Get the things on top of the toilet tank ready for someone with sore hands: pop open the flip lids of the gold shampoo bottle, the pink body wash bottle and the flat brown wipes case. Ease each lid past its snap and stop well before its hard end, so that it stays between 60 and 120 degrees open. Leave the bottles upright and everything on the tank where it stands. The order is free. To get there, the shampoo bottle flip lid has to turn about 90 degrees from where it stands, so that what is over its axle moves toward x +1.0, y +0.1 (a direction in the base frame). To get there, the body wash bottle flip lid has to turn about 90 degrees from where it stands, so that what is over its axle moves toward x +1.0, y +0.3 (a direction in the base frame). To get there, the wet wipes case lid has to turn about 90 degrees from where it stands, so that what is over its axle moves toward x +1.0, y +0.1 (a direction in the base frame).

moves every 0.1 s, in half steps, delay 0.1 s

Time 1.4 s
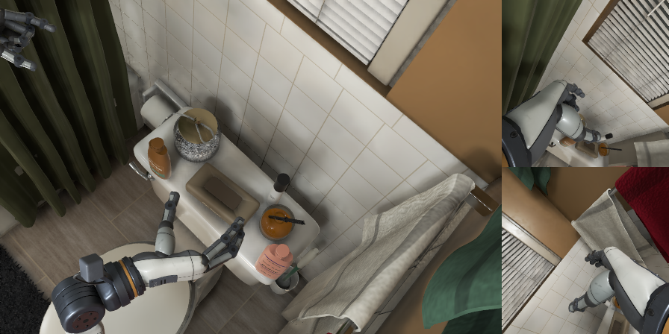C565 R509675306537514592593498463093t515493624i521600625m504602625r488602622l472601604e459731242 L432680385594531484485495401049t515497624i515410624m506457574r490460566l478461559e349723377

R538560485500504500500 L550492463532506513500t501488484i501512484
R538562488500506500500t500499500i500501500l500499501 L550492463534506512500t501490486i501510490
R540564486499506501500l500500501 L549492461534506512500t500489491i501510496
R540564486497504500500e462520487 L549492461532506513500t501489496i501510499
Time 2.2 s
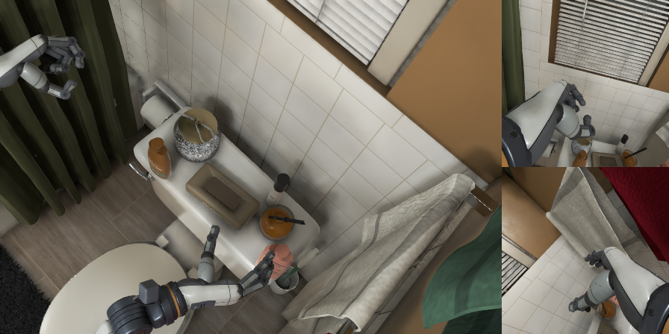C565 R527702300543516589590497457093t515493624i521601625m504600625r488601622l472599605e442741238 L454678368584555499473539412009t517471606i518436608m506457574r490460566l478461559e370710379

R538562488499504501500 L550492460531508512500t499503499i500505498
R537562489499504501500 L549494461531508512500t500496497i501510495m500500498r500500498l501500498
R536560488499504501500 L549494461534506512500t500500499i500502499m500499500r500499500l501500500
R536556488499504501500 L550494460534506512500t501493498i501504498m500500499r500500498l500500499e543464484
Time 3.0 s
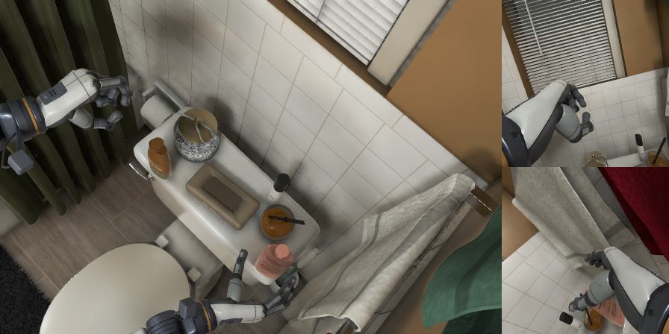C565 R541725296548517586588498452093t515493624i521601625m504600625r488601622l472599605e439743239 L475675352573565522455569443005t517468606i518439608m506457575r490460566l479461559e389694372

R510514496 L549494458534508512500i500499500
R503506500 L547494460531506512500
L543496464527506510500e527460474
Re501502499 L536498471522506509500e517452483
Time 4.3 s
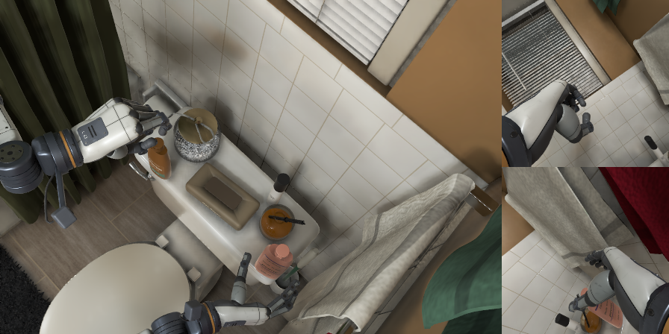C565 R542727295548517586587498451093t515493624i521601625m504600625r488601622l472599605e440744239 L488674341567564537444577469005t517468606i518438608m506457575r490460566l479461559e398682365

R500534500e500534500 L500532500e501534499
R500544500e499542501 L500542500e501542499
R500552500e496544501 L500552500e500550500
R500550500e497542500 L500552500e500548500
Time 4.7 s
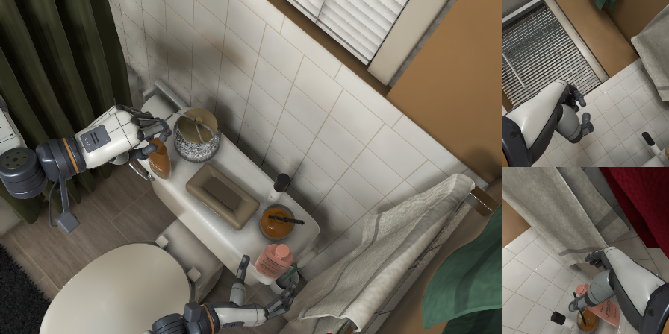C565 R542735295548518586587498451093t515493624i521601625m504600625r488601622l472599605e439752239 L488682341567564537444577469005t517468606i518438608m506457575r490460566l479461559e398691365

R500544500e499542499 L500544500e500542500
R500540500e500542500 L500540500e501540499
R500538500e500540500 L500538500e501540499
R500538500e500540500 L500540500e500540500
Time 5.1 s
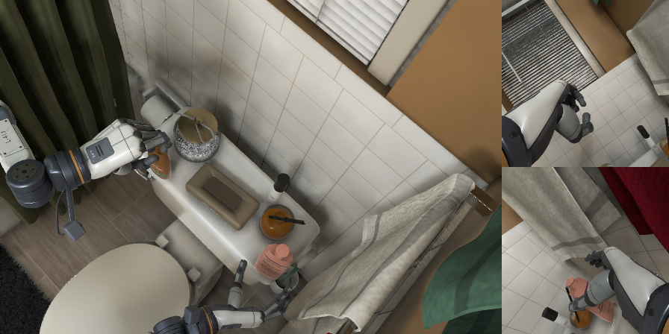C565 R542745295548517586587498451093t515493624i521601625m504600625r488601622l472599605e439761239 L488692341567564537444577469005t517468606i518438608m506457575r490460566l479461559e398701365

R500540500e500540500 L500540500e500538500
R500542500e500540500 L500542500e500540500
R500540500e500540500 L500540500e501540499
R500538500e500540500 L500538500e501538499
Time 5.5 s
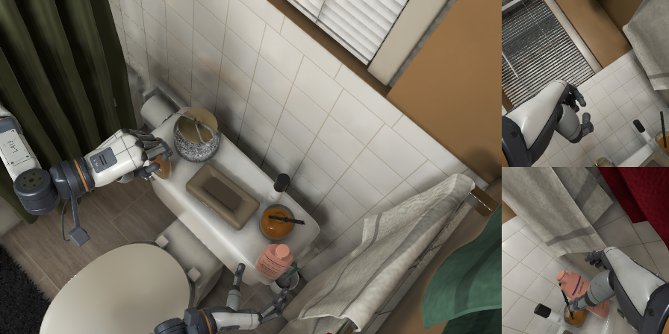C565 R542754295548517586587498451093t515493624i521601625m504600625r488601622l472599605e439770239 L488701341567564537444577469005t517468606i518438608m506457575r490460566l479461559e398710365

R500538500e500540500 L500538500e501538499
R500538500e500540500 L500538500e500540500
R500532500e503540500 L500532500e501536499
R500520500e504530499 L500520500e501524499
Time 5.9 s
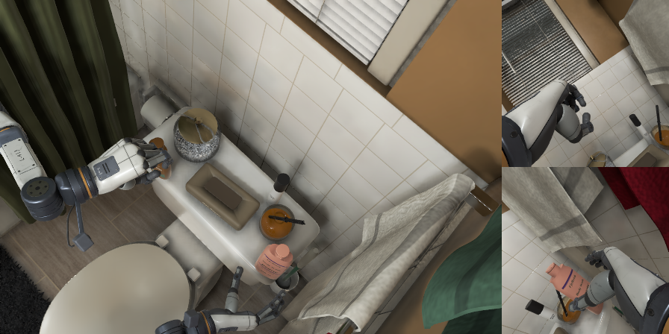C565 R542763295548518586587498451093t515493624i521601625m504600625r488601622l472599605e439779239 L488709341567564537444577469005t517468606i518438608m506457575r490460566l479461559e398718365

Re503514497
hold
hold
hold
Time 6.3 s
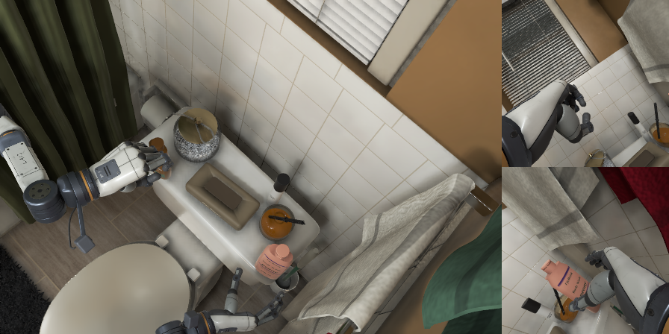C565 R542764295548517586587498451093t515493624i521601625m504600625r488601622l472599605e440781239 L488711341567564537444577469005t517468606i518438608m506457575r490460566l479461559e398719365

hold
R518508524500504500500
R535512550500506500500
R537510561
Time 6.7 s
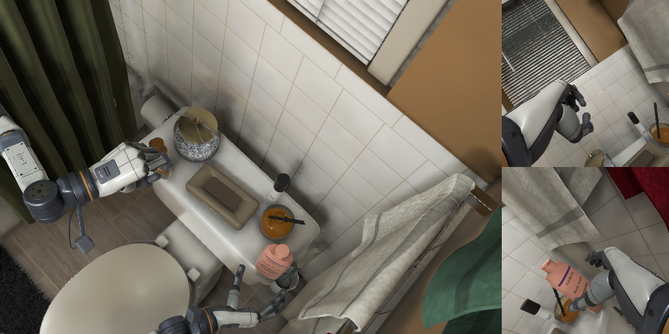C565 R546765300550517585586498449093t515493624i521601625m504600625r488601622l472599605e442781246 L488711341567564537444577469005t517468606i518438608m506457575r490460566l479461559e398719365

R532508558 L500500500
R523506547
R516504531
R508502517
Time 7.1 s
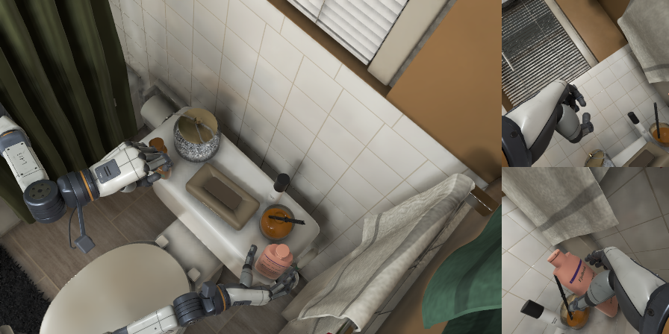C565 R552767311551517584586498449093t515493624i521601625m504600625r488601622l472599605e447780257 L488711341567564537444577469005t517468606i518438608m506457575r490460566l479461559e398719365

hold
hold
Rt500507500i500494500m500494500r500494500l500494503
Rt500513500i500488500m500488500r500488500l500489504
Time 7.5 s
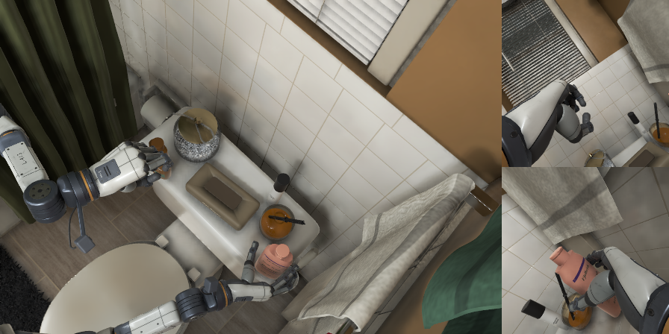C565 R552767311551517584586498449089t515495624i521599626m504599625r488600622l472597606e447780258 L488711341567564537444577469005t517468606i518438608m506457575r490460566l479461559e398719365

Rt500512500i500489500m500488500r500488500l500489503
Rt500511500i500490500m500488500r500488500l500487501
Rt500512500i500504500m500502500r500488500
Rt500501500i500501500m500501500r500501500l500503498
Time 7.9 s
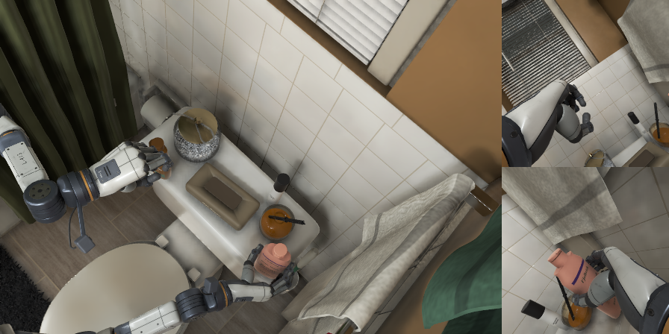C565 R552767311551517584586498449066t515507625i521588626m504588626r487586622l473579610e447780258 L488711341567564537444577469005t517468606i518438608m506457575r490460566l479461559e398719365

Rt500514499i500494499m500496499r500499500
Rt501528496i500484499m500491499r500497500
Rt502537493i499481499m500489499r500495500
Rt502535493r501494500
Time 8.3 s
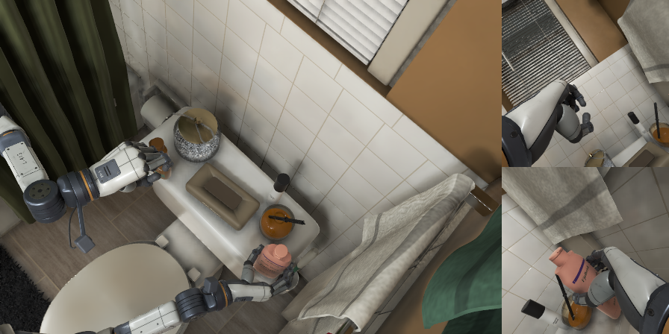C565 R552767311551517584586498449062t516510624i521587625m504588625r487587622l473585609e447780258 L488711341567564537444577469005t517468606i518438608m506457575r490460566l479461559e398719365

Rt502536492i499479498m500486498l500497500
Ri500479498
Rt501536492
Re503498492
Re509494478
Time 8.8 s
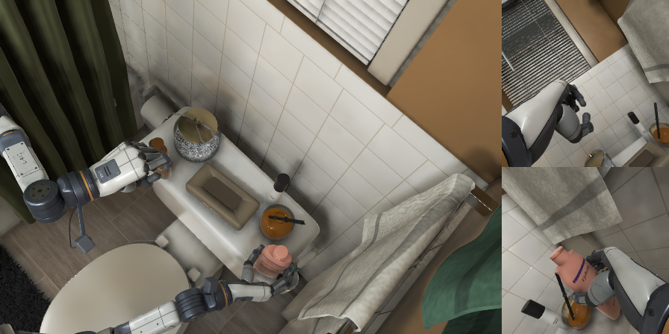C565 R552767311551517584586498449061t517511624i521586625m504588625r487587622l473582609e447780257 L488711341567564537444577469005t517468606i518438608m506457575r490460566l479461559e398719365

Re513490468
Re516486462
Re516484462
R501500499e518482463
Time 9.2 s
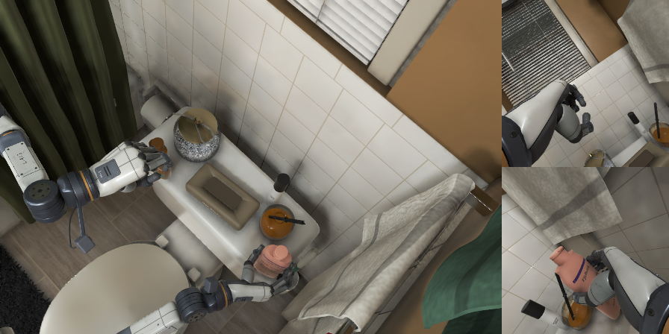C565 R552767311551517584586498449061t517511624i521586625m504588625r487587622l473582609e450777250 L488711341567564537444577469005t517468606i518438608m506457575r490460566l479461559e398719365

Re519480465
R497490497e516480468 L499504496501498501500
R494474497e513482473 L495510489501494501500e507492490
R478464486 L492514480500492500500e510482485
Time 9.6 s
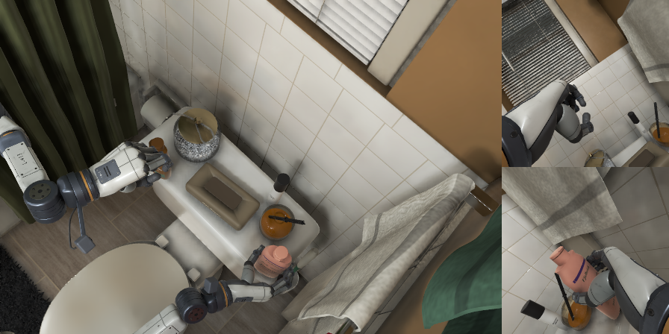C565 R552766311551518584586498449061t516511624i521586625m504588625r487587622l473582609e454773243 L488712341566564538444577468005t517468606i518438608m506457575r490460566l479461559e399719364

R447468468 L488518476500488500500e512480483
R420480469500502500500 L486522474500486500500e514478478
R403486489500510497500 L486526471499486501500e516476473
R401498518499518499500 L488530476500486503500e517484469
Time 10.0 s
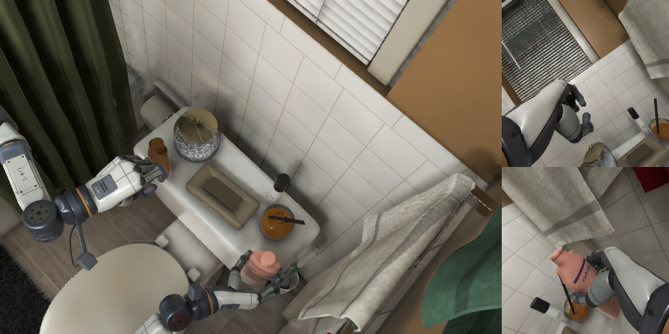C565 R539760306552518583585498447061t516511624i521586625m504588625r487587622l473582609e444777236 L485716336563564544448577463005t517468606i518438608m506457575r490460566l479461559e402714359

R403496544500524500500 L492530480500486503500
R409496561501528499500e429548602 L495532486499490501500
R410496568501530499500e450528593 L497536491
R408496569500528500500e478512575 L500536494499498501500
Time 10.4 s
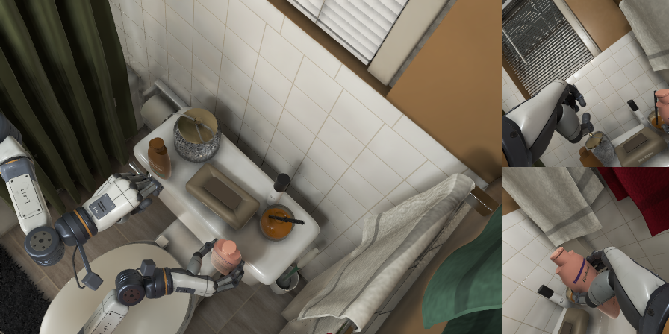C565 R518761315567518572573498432061t516511624i521586625m504588625r487587622l473582609e430787254 L484723332558565549450576458005t517468606i518438608m506457575r490460566l479461559e405715354

R407494571499528499500e495502569 L503532497
R413494568500526497500e506494569 L504528501500500503500
R424496560501524499500e512490567 L503524503
R438496549501518499500e512488558 L501522501499500501500
